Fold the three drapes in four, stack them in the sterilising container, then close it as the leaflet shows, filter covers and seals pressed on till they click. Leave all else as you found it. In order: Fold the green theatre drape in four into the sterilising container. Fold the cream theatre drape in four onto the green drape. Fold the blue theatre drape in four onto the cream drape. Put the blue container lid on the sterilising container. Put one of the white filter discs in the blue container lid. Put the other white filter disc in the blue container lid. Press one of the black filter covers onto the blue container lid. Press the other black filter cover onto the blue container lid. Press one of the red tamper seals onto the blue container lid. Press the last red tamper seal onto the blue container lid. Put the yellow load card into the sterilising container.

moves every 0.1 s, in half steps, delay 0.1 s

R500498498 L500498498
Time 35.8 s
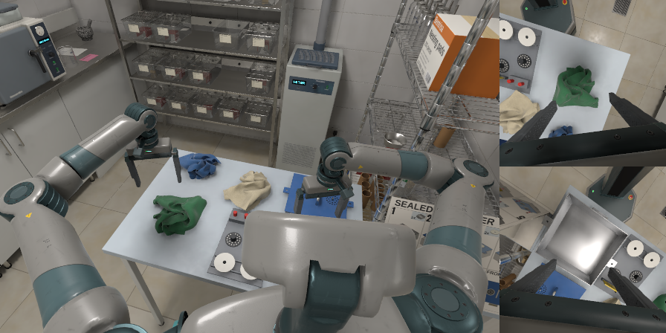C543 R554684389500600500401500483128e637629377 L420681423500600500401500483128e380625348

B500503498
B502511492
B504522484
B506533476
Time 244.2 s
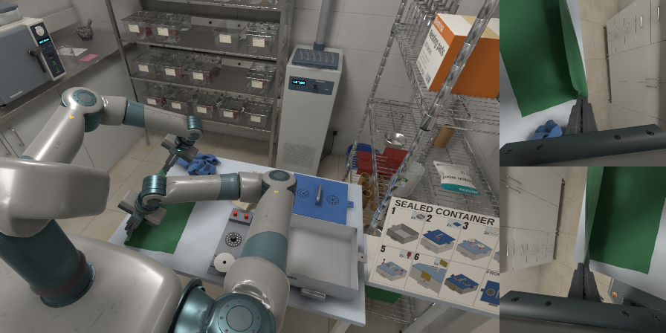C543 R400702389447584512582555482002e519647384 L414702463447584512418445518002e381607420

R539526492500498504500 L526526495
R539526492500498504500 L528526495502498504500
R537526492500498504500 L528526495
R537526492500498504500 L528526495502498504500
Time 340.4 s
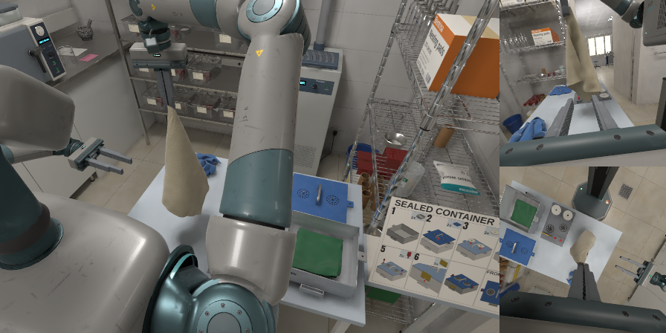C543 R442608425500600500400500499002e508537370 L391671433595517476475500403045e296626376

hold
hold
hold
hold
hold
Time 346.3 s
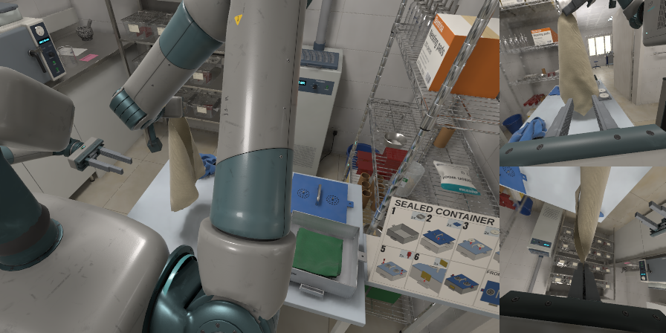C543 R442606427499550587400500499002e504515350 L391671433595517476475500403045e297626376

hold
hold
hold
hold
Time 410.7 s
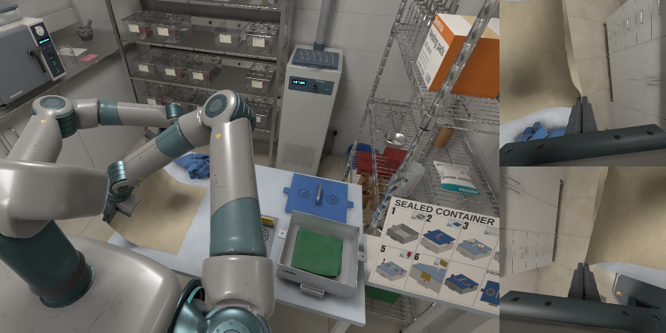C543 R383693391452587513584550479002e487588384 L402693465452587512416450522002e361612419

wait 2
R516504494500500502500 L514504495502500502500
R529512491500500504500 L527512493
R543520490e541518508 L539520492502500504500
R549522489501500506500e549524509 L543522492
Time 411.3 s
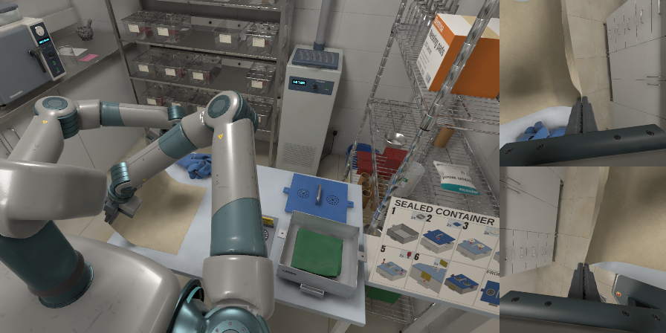C543 R385694391451586513584550479002e488589384 L404694464451586513416450522002e362613420

R549522489 L543520492502498504500
R547524487500498504500 L541520490502498504500
R547524487500498504500 L541522490502498504500
R547524489500498504500 L543522490502498504500
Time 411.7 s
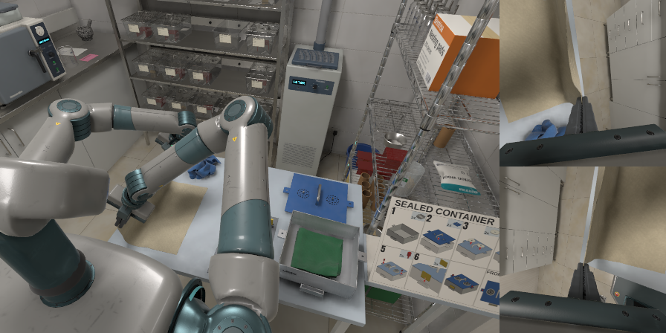C543 R393698390449585513583553479002e496593386 L410698463449585513417448520002e369616421

R547524489500498504500e557536505 L541522492500500504500
R545524492502498504500e553534503 L539524492500500504500
R541524490e548532501 L537524490500500504500
R539524490502498504500e546534500 L535524491502498504500
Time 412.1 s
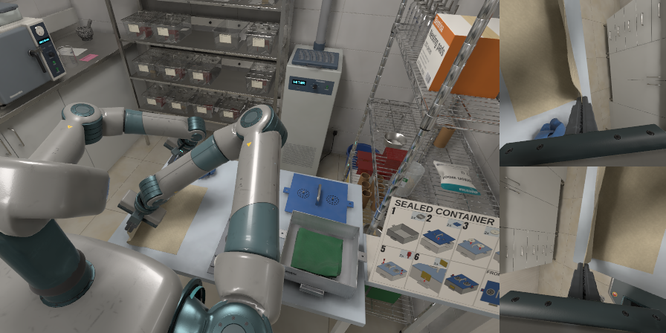C543 R400702389447584513582554480002e505599386 L417702462447584513418446520002e377619421

R539524490e550534499 L537524490502498504500
R541524492500500504500e550534497 L537524492502498504500
R541526492500500504500e554534497 L537524492
R541526490500498504500e554532495 L537524492500500504500
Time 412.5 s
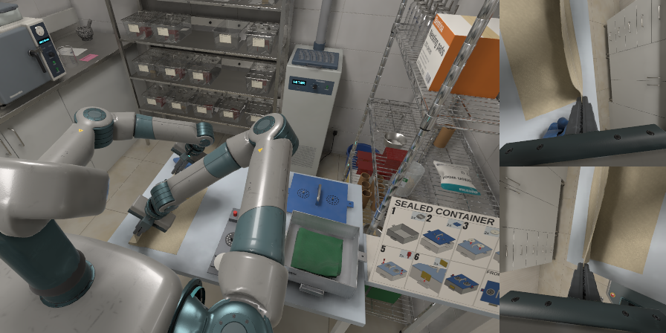C543 R406706388446583513581556481002e513604386 L422706461446583513419444519002e384622421

R541526490500498504500e552532493 L537524492500500504500
R539526490500498504500e547536491 L535524491500498504500
R539528492e549534491 L533526491502498504500
R537530492502500504500e543540490 L531528493
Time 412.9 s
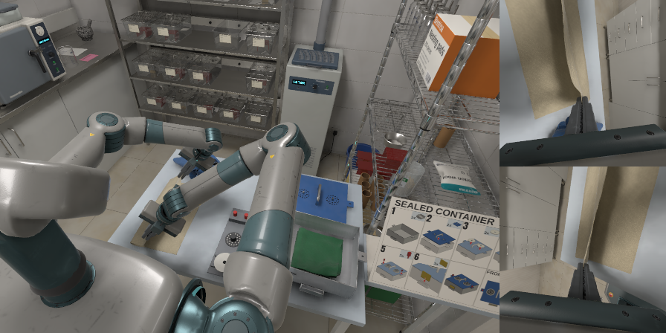C543 R412710387444582512580558482002e521610386 L428710460444582513420442518002e391626421

R533530493e541538490 L529530493502500504500
R533532493502498504500 L529532493e547528489
R531530493500498504500 L527530493500500504500
R534532495500498504500e549546485 L528530495502498504500
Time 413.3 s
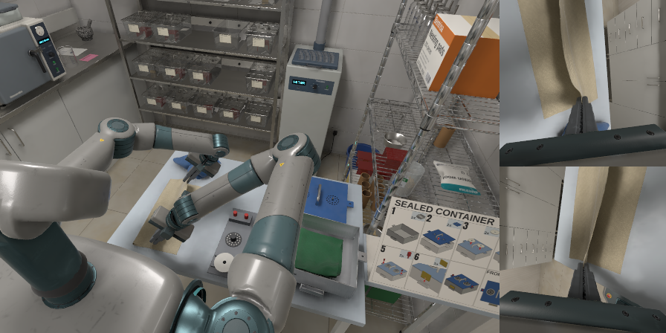C543 R418715386442581513579559483002e528616384 L433716460442581513421441517002e398630419

R533534493e552556481 L527532493
R533532493500500504500 L529532493502498504500
R533532493500498504500 L530530495
R531530493e542544478 L528528495500500504500
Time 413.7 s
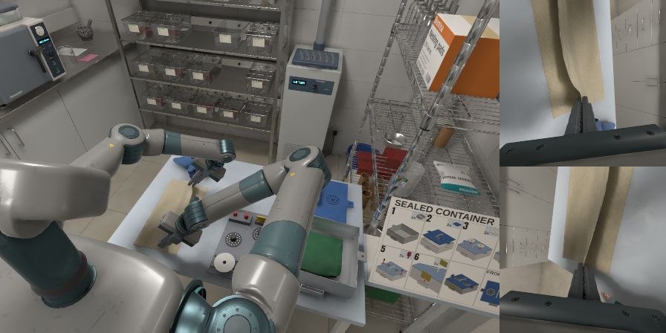C543 R423721385440579512578561483002e536624381 L438721459441579513422439516002e405634417

R522522496e530534483 L518520494
R512512495502500502500e517518490 L510510495
Re508508495
hold
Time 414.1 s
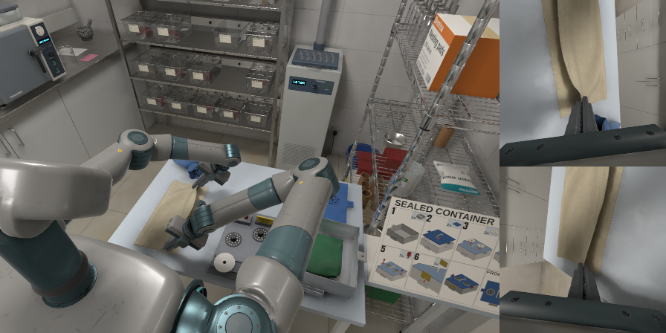C543 R427724385439579512577562484002e542630378 L441724459439579513423438516002e411638415

R498498498500500500500
hold
hold
hold
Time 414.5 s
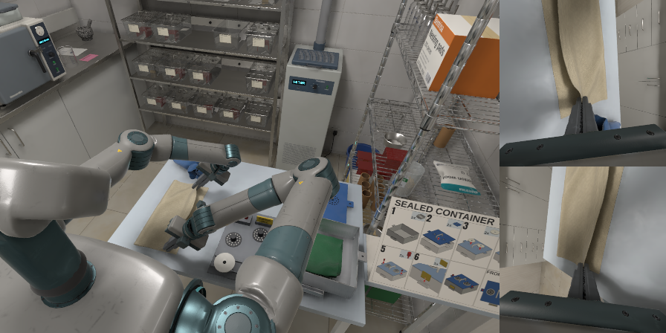C543 R427724385439578513577562484002e542631378 L441724459440579513423438516002e411638415

hold
L498498498
R496498498 L496498498
hold
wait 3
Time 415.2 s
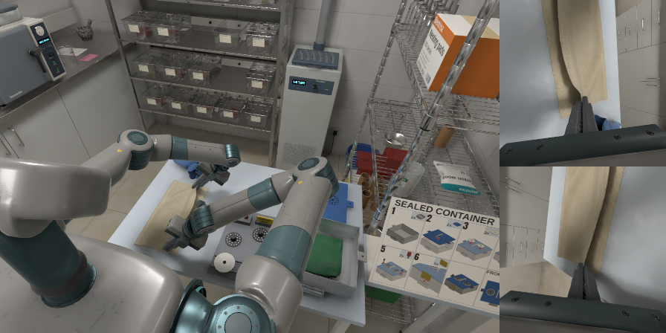C543 R427724385439579513577562484002e542630378 L441724459440579513423438516002e410638415

R502502496 L510500495
R504504496 L519502492
L519502492
R504502498
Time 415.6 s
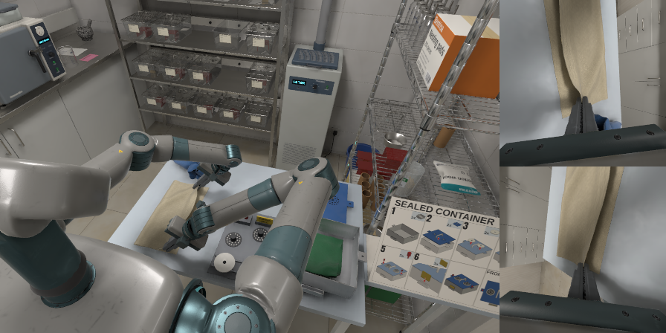C543 R427725385439579513577562484002e542631378 L442725458440579513423438516002e412639415

hold
L500498498
hold
hold
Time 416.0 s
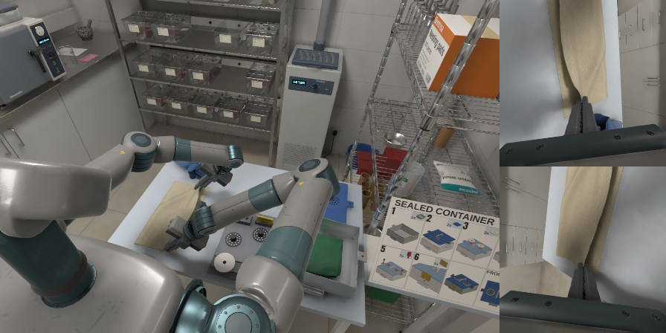C543 R427725385439578513577562484002e542631378 L443725458439579513423438516002e413639414

R500498498500500500518 L500498496500500500518
hold
hold
hold
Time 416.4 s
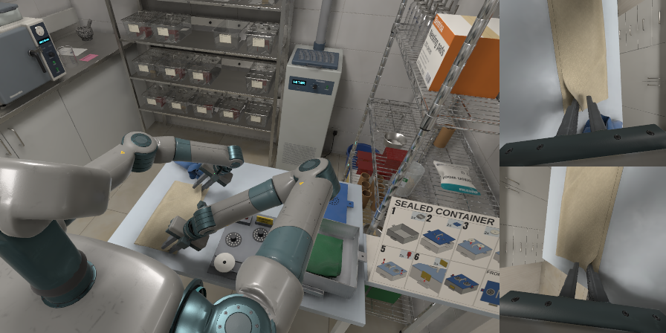C543 R427725385439578512577562484020e542631378 L443725458439579513423438516020e413639414

L498498498
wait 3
R508484495 L508484497
R516470494 L516468494
R523458494 L525456492
